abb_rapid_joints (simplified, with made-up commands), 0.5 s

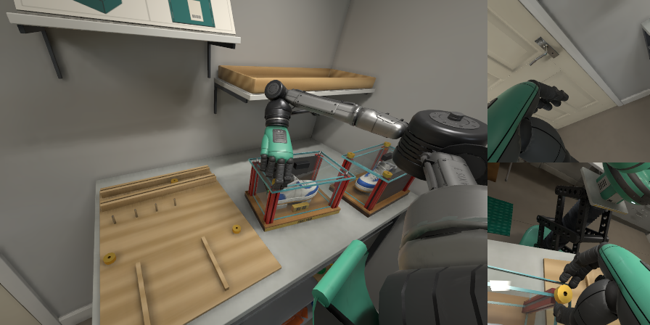R joints 130 77 -122 85 126 -114 -126, 375 -435 179, 0 0 -100, -76 65 0, 28, tips 15 25 124, 24 68 126, 6 68 125, -10 40 66, -21 39 59. L joints 91 67 -39 116 80 -106 40, 445 286 370, 0 1 -100, -100 0 0, 96, tips 15 12 123, 21 -106 124, 4 -106 125, -13 -107 122, -28 -104 102. Torso joints 235. Base. Head -42 26. Camera 130 -61 489, 61 -60 -52, -66 -75 9
T_ROB_R: MoveAbsJ [130.1,76.6,-122.0,85.3,125.8,-114.4,-126.4], v10, fine, tool0;
T_ROB_R: g_MoveTo 28.1;
T_ROB_R: Set_thumb [14.5,24.9,124.3];
T_ROB_R: Set_index [23.8,67.9,125.7];
T_ROB_R: Set_middle [6.2,68.0,125.3];
T_ROB_R: Set_ring [-9.9,40.3,66.3];
T_ROB_R: Set_little [-21.2,39.4,59.5];
T_ROB_L: MoveAbsJ [91.3,66.6,-38.6,115.7,79.5,-106.2,40.1], v10, fine, tool0;
T_ROB_L: g_MoveTo 96.0;
T_ROB_L: Set_thumb [15.1,12.0,123.1];
T_ROB_L: Set_index [21.1,-105.7,124.2];
T_ROB_L: Set_middle [4.0,-106.2,125.3];
T_ROB_L: Set_ring [-12.5,-106.9,121.5];
T_ROB_L: Set_little [-28.1,-104.4,102.2];
Set_torso [235.4];
Set_base [0.0,0.0,0.0];
Set_head [-41.7,25.9];

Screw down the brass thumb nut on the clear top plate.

T_ROB_R: MoveAbsJ [144.4,66.7,-143.7,88.7,122.0,-115.3,-154.2], v200, fine, tool0;
T_ROB_R: g_MoveTo 27.9;
T_ROB_R: Set_thumb [14.7,24.8,124.3];
T_ROB_R: Set_index [23.8,68.1,125.7];
T_ROB_R: Set_middle [6.1,67.7,125.3];
T_ROB_R: Set_ring [-9.9,40.1,65.5];
T_ROB_R: Set_little [-21.8,39.2,59.1];
T_ROB_L: MoveAbsJ [91.3,66.5,-38.6,115.8,79.5,-106.3,40.2], v10, fine, tool0;
Set_base [-0.1,-0.1,0.0];
